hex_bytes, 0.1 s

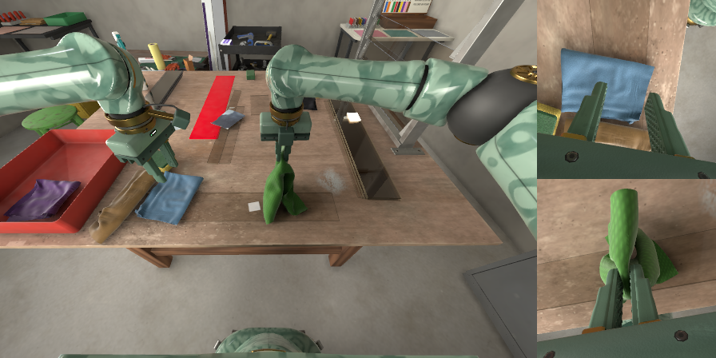R 37 339 365, 0 100 5, 100 0 3, 10. L -237 311 289, 0 100 1, -23 1 -97, 39. Base. Head 0 50. Camera 496, 0 77 64, 100 0 0

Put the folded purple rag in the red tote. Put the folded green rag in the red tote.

86A7FD8757FB81981CF307F58028027FF8007C3A4B800800800800800
